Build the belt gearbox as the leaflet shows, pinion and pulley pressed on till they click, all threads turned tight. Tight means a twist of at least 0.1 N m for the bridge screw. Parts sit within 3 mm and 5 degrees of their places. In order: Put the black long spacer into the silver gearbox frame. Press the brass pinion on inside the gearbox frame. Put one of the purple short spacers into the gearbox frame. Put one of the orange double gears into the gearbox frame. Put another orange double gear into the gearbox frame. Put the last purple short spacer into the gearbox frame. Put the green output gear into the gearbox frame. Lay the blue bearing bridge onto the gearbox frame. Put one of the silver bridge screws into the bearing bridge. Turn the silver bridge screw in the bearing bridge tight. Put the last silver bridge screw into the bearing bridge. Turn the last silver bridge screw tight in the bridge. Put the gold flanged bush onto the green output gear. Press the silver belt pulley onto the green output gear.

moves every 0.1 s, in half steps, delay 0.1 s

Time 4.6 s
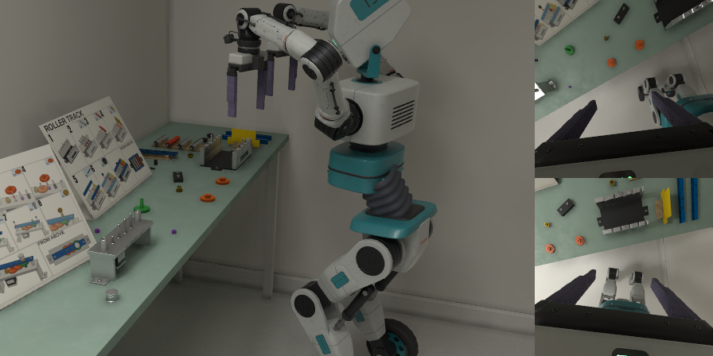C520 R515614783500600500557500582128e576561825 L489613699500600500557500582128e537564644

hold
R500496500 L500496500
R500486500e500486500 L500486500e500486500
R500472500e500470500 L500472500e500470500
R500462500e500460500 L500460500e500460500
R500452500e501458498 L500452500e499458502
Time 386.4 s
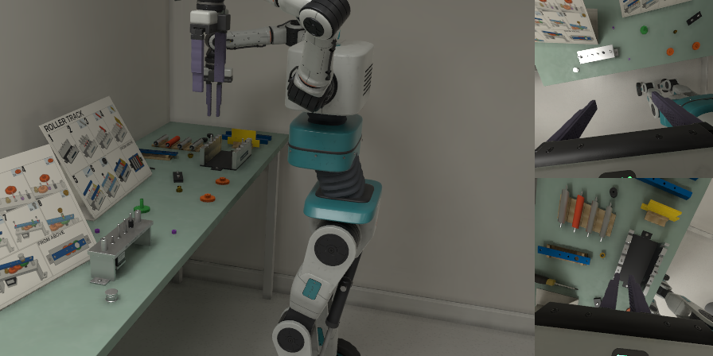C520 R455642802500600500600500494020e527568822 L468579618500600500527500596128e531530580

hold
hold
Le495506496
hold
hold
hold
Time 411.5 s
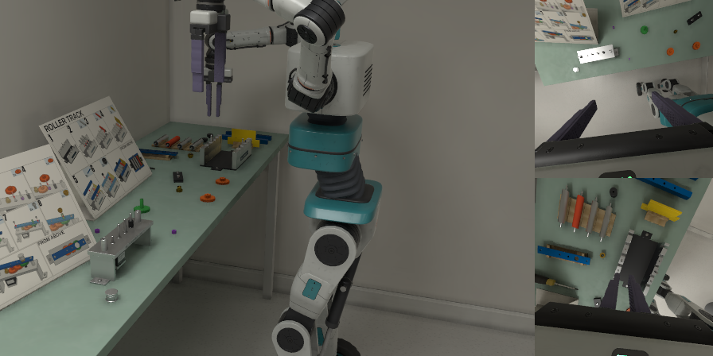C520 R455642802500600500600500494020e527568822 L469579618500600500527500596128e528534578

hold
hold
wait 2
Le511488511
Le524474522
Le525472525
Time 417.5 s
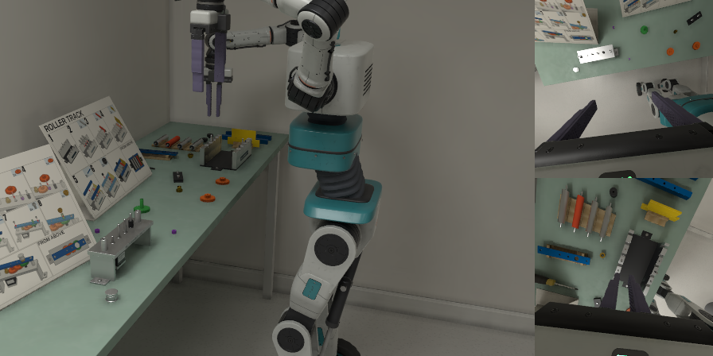C520 R455642802500600500600500494020e527568822 L469579618500600500527500596128e530531580

hold
Le495506496
hold
hold
Le495504496
hold
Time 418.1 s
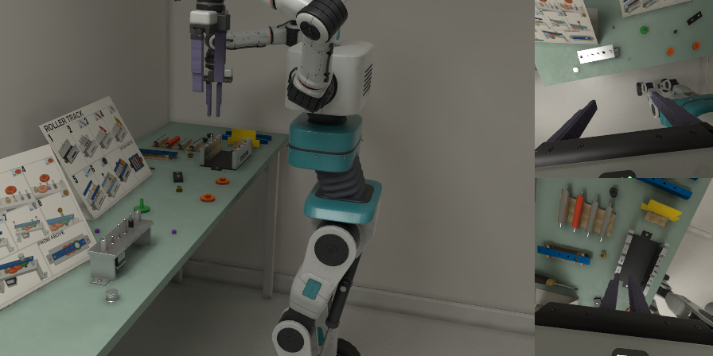C520 R455642802500600500600500494020e528568822 L468579617500600500527500596128e530532579

hold
hold
hold
Le495506496
hold
hold
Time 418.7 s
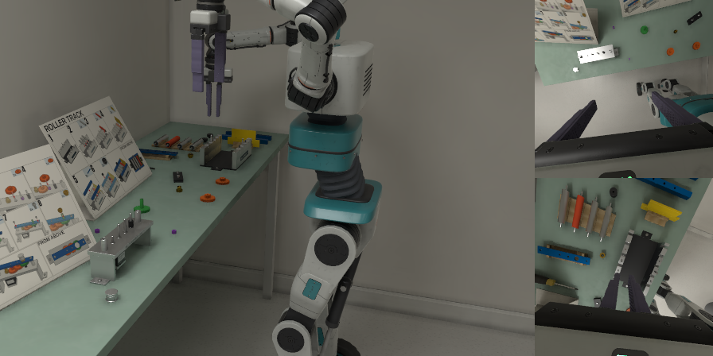C520 R455643802500600500600500494020e527568822 L469579618500600500527500596128e529533578

hold
hold
hold
Le493506495
hold
hold
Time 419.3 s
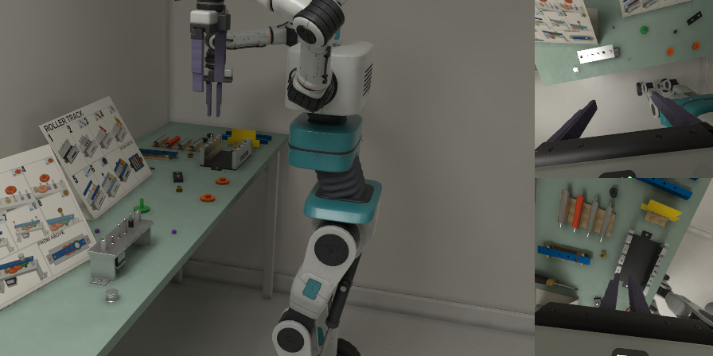C520 R455642802500600500600500494020e528568822 L468578618500600500527500596128e528534578

hold
hold
Le506492507
Le519478518
Le525472525
Le519478518
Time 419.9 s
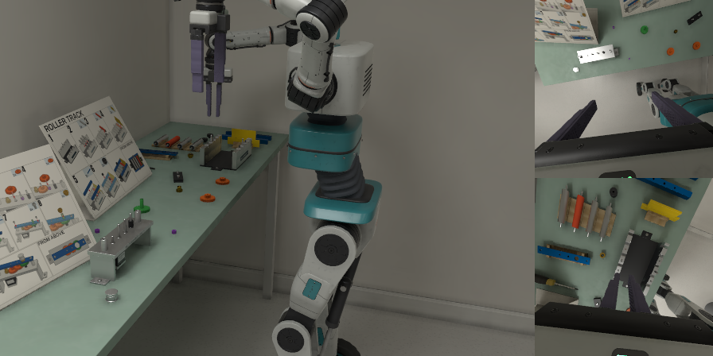C520 R455642802500600500600500494020e527568822 L468579617500600500527500596128e530532579

hold
hold
hold
hold
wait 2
Le494508493
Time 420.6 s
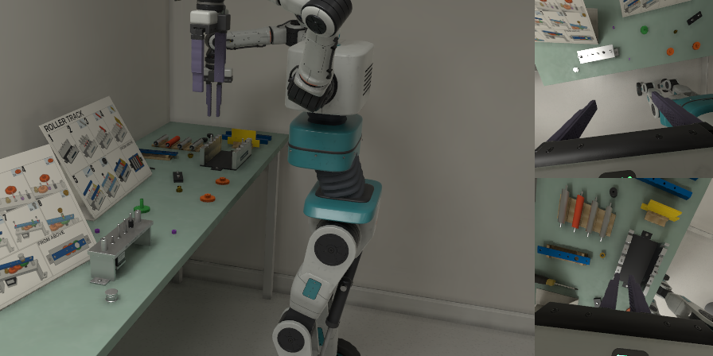C520 R455642802500600500600500494020e527568822 L469579618500600500527500596128e532529581

hold
hold
hold
hold
hold
Le492508493
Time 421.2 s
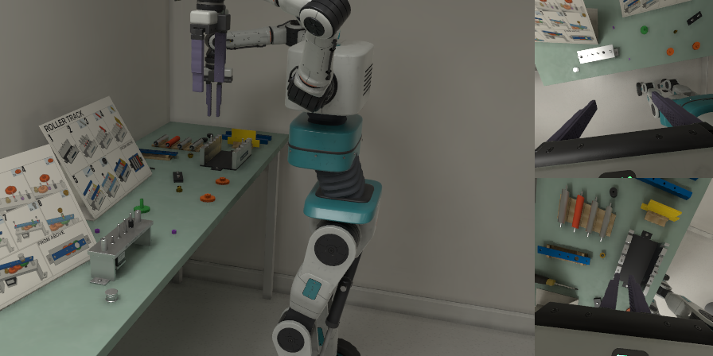C520 R455642802500600500600500494020e527568822 L468579618500600500527500596128e531530581

hold
hold
hold
hold
Le495506496
hold
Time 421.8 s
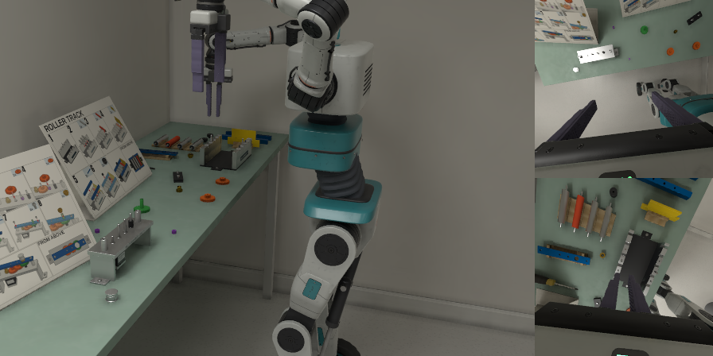C520 R455642802500600500600500494020e527568822 L469579618500600500527500596128e530531580

Le493506495
hold
hold
hold
hold
Le495506496
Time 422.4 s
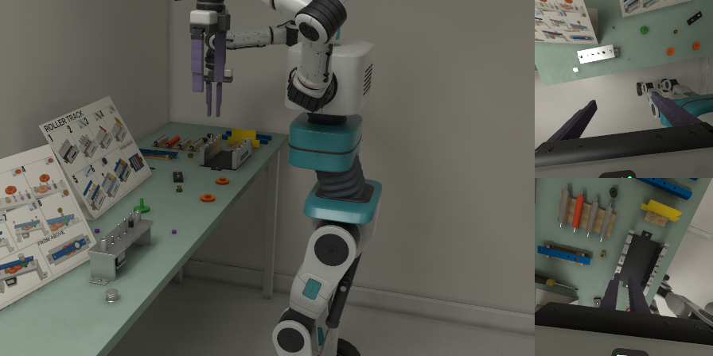C520 R455642802500600500600500494020e527568822 L468579618500600500527500596128e529533579

hold
hold
hold
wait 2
Le494508493
hold
